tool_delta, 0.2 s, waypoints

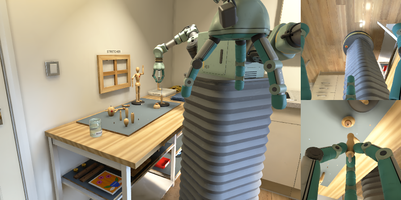R 68 231 1567, 0 100 0, 88 0 -48, 13, tips 0 -16 146, 12 7 146, -12 7 146. L 148 68 345, 1 100 0, -100 1 5, 142, tips 0 82 147, 71 -41 147, -71 -41 147. Base. Camera 475, 0 24 97, 100 0 0

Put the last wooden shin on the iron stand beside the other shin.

R574517499500501489487t500508497i490494494m511494494 L500500500 B500500500
